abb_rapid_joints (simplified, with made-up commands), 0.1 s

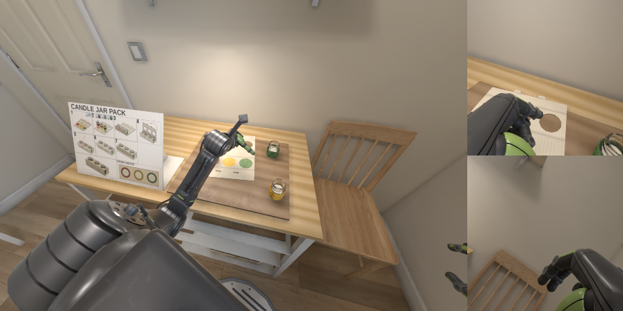R joints 75 99 -108 133 -72 -27 145, 422 -300 143, 71 27 -65, 61 23 76, 47, tips 15 16 124, 24 77 125, 6 77 125, -10 41 66, -21 39 59. L joints 17 22 1 122 7 -84 78, 538 291 120, 59 -39 -71, -56 -83 -1, 70, tips 15 12 123, 16 -103 125, 6 -43 74, -10 -40 66, -22 -39 59. Torso joints 343. Base. Head 34 44. Camera 88 46 536, 60 41 -69, 57 -82 0
T_ROB_R: MoveAbsJ [74.6,99.2,-107.7,132.5,-72.2,-27.5,144.7], v10, fine, tool0;
T_ROB_R: g_MoveTo 46.6;
T_ROB_R: Set_thumb [15.1,15.7,124.3];
T_ROB_R: Set_index [23.9,77.4,125.3];
T_ROB_R: Set_middle [5.9,77.2,125.4];
T_ROB_R: Set_ring [-9.6,40.7,66.1];
T_ROB_R: Set_little [-21.3,38.7,59.3];
T_ROB_L: MoveAbsJ [17.4,21.8,0.6,121.9,7.2,-84.3,77.9], v10, fine, tool0;
T_ROB_L: g_MoveTo 69.9;
T_ROB_L: Set_thumb [15.3,11.9,123.0];
T_ROB_L: Set_index [15.7,-102.7,124.7];
T_ROB_L: Set_middle [5.9,-43.3,74.5];
T_ROB_L: Set_ring [-9.9,-40.0,66.0];
T_ROB_L: Set_little [-21.6,-38.9,59.3];
Set_torso [343.0];
Set_base [0.0,0.0,0.0];
Set_head [34.5,43.6];

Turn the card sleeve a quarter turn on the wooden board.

T_ROB_R: Set_thumb [14.5,16.4,124.5];
T_ROB_R: Set_index [23.8,77.1,125.5];
T_ROB_R: Set_ring [-9.7,40.7,66.3];
T_ROB_R: Set_little [-21.0,38.6,60.0];
T_ROB_L: MoveAbsJ [17.7,22.1,0.4,121.5,7.6,-84.4,77.4], v20, fine, tool0;
T_ROB_L: g_MoveTo 61.6;
T_ROB_L: Set_thumb [15.3,-1.1,124.0];
T_ROB_L: Set_index [15.7,-94.7,124.8];
T_ROB_L: Set_middle [6.1,-43.2,75.0];
T_ROB_L: Set_ring [-9.9,-40.0,65.8];
T_ROB_L: Set_little [-21.0,-39.0,58.5];
